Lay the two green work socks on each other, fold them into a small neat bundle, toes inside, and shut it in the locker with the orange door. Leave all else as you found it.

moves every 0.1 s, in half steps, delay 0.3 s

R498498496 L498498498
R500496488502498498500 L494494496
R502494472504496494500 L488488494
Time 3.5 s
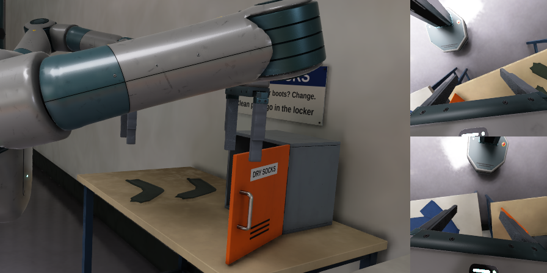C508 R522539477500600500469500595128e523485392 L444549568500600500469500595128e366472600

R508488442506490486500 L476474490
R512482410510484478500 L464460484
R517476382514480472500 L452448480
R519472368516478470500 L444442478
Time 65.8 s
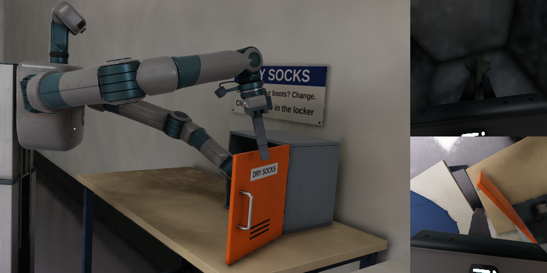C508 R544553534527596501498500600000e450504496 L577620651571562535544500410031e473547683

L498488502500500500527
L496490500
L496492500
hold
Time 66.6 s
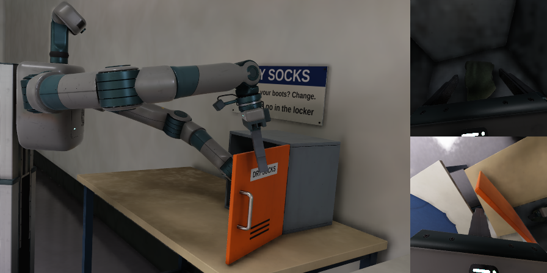C508 R544559534528596501498500600000e450507495 L578620651571561535544500410122e474546682

hold
L496496504
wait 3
L478484492498500500500
L456472482
L432462470
L418464464
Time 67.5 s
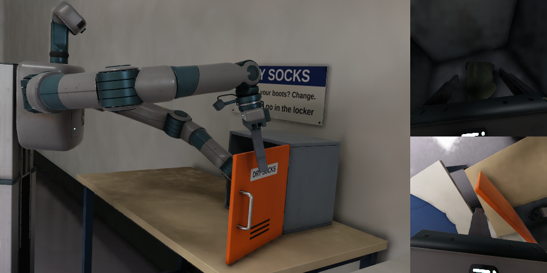C508 R544559534528596501498500600000e450507495 L578620651571561535544500410122e474545683

L402468454
L392472447
R498498502 L384474443
L384474445
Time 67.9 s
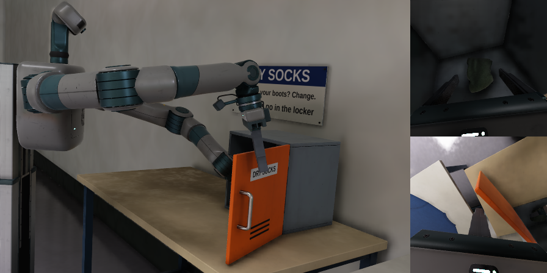C508 R544559534528596501498500600000e450507495 L569615647571561534544499410122e475542688

L384476445e502488478
L392476449e504470468
L412480460e504468466
L436486472e502480472
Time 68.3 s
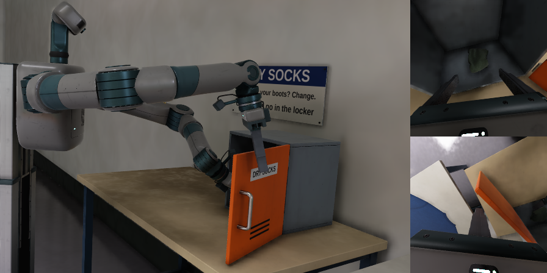C508 R544559534528596501498500600000e450507495 L551611638571561534544499410122e475540690

L464494486e500494484
L482498494e500498488
Le500498490
hold
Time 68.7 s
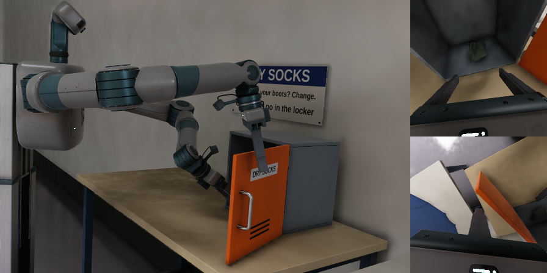C508 R544559534528596501498500600000e450507495 L535607630571561534544499410122e476535686

hold
hold
hold
hold
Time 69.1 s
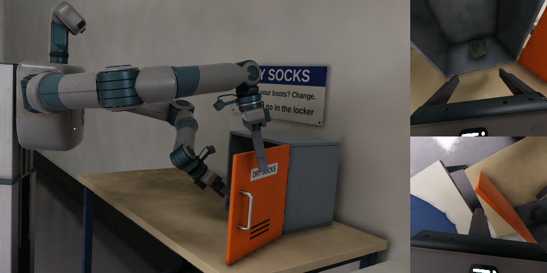C508 R544559534528596501498500600000e450507495 L533607629571562535544500410122e476534684

L500498502
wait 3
R478496516 L486494516500504502500
R460496530 L472488536498506506500
R446496540e484494486 L448478572496512512500
R440496546 L426470600496516516500
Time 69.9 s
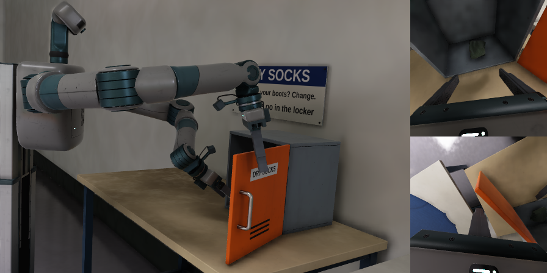C508 R544559534528596501498500600000e450507495 L533607629571562535544500410122e476534684

R428496560500496502500 L409468624496522520500
R416496576500490502500 L399466634494522522500
R408496588500486502500 L395464637494524524500e457444684
R406498596500484500500 L393462639494522524500
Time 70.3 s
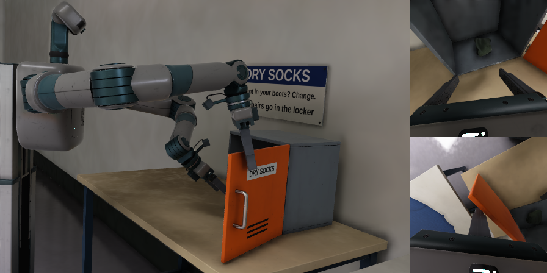C508 R536559540528596500498500600000e447506493 L525604641569567528537501407122e477530698

R409498604500484500500 L393462637496524526500
R417498612502482500500 L393464637496522526500e403448684
R427498620502482502500 L395464635496522524500e385446679
R437498624500482502500 L401468628496520522500e375450663
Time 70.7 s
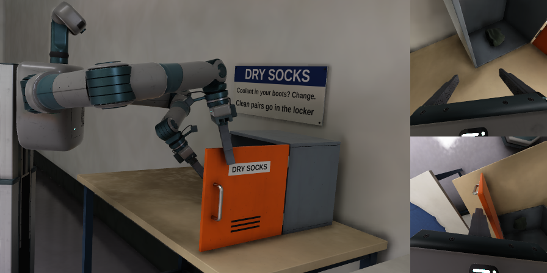C508 R521559555528596502490501600000e445506491 L508598664563576516523501403122e471522730

R447498630500482502500 L420474602496518518500
R457498632500484500500 L442480572496512514500
R471498634502484500500e570488588 L468490540
R481500634502484500500e570484598 L486496516500502504500
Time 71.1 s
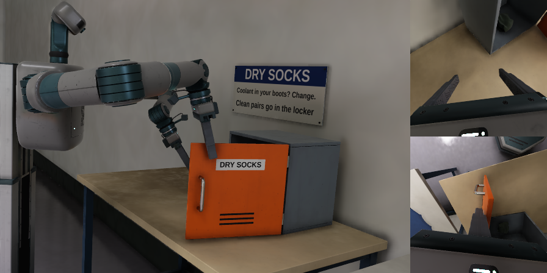C508 R509559575527596505480500598000e450504496 L491592686554584506510501401122e453513760

R495500634500482502500 L496498504
R503500632500482500500
R511498624500484500500
R517498614502486500500
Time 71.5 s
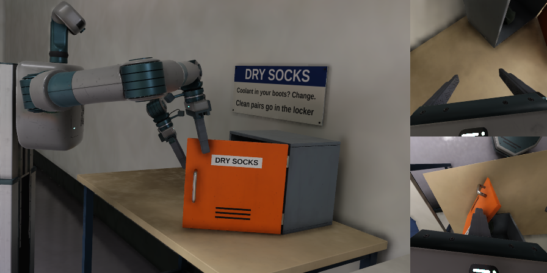C508 R505559598526596508471500596000e461502509 L486590693550587502506499400122e441510772

R525496602502486500500
R530498594502486500500
R532498586502488498500
R532498580502490498500
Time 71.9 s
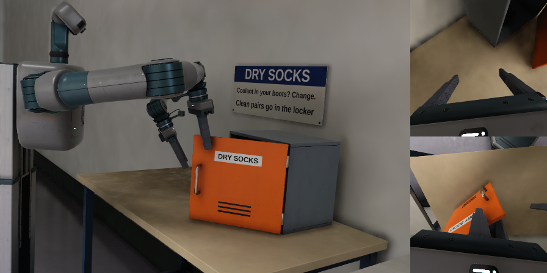C508 R507559619525596510462500592000e472500528 L486590693550587503506500400122e441510772

R532498570500490498500
R534498558500492498500
R534498550500492498500
R534498544502494498500
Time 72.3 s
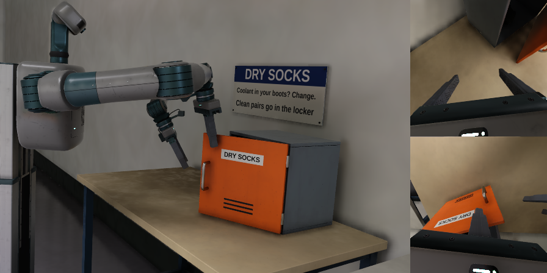C508 R513559634524596512456500590000e477501542 L486590693550587503506500400122e441510772

R532498544502492498500
R532498542502492500500
R528496538
R526496532500494500500
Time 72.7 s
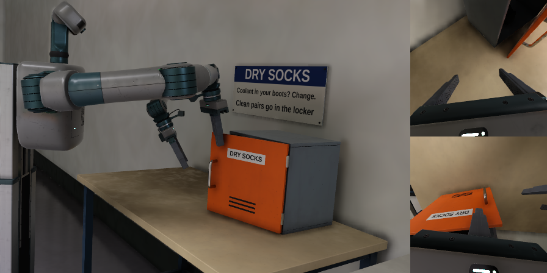C508 R519559643524596513451500587000e480501552 L486590693550587503506500400122e441510772

R522498524500496498500
R520498520500496498500
R518498518500496498500
R520498518
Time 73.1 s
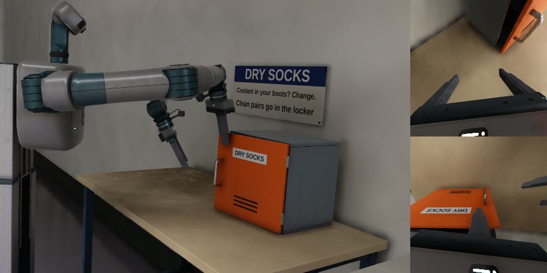C508 R525559650523596514448500585000e481502559 L486590693550587503506500400122e441510772

R520498518502496498500
R518498516
R512498510
R504498502500498500500
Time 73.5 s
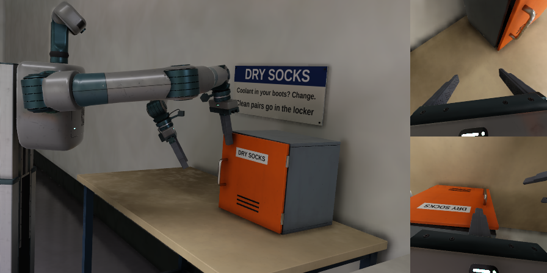C508 R528559653523596514446500584000e482502564 L486590693550587503506500400122e441510772

hold
hold
hold
hold
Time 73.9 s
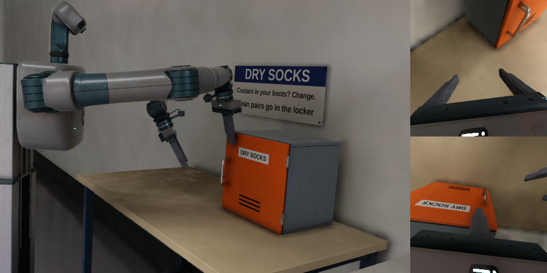C508 R530559655523596515445500584000e482502567 L485590693550587503506500400122e441510772

hold
hold
L498500496
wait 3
R478498484
R456498470500500500540
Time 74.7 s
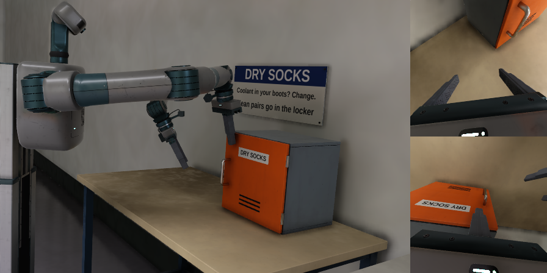C508 R530559655523596515445500583000e482502567 L486591693550587503506500400122e441510772

R438494456500500500540
R434490448500500500540e492490440
R442478438500500500540e488482434
R450468430500500500540
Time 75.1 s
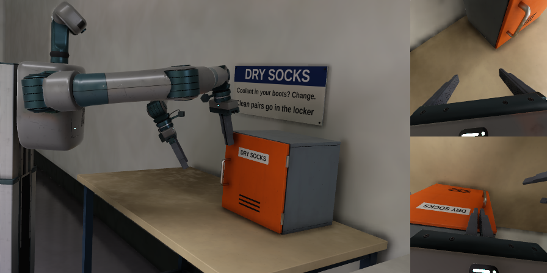C508 R527559652523596515445500583022e482502564 L486591693550587503506500400122e441510772

R454460424500500502540
R456458420500500502540
R458456420500500502513
R460458426
